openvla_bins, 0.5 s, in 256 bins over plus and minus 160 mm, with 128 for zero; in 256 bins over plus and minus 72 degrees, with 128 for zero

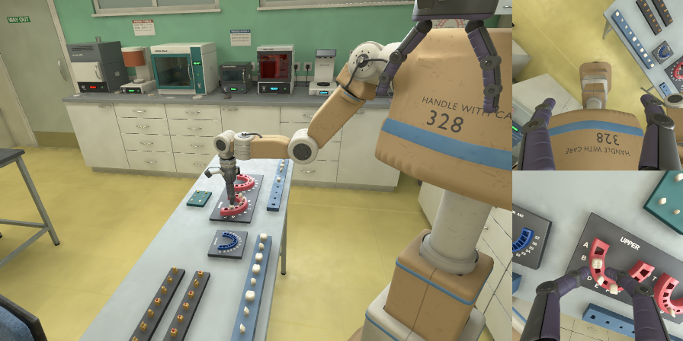R -96 108 1099, 2 88 48, -26 -46 85, 21, tips 0 -19 145, 0 18 146. L 256 -113 421, 3 89 46, -65 -33 68, 126, tips 0 75 146, 0 -74 147. Base. Camera 679, -3 -89 -46

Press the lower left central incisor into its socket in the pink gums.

127 111 119 128 128 128 53 128 126 129 128 129 128 128 128 128 128 128 128 255 128 128 128 128 128 128 128 128 128
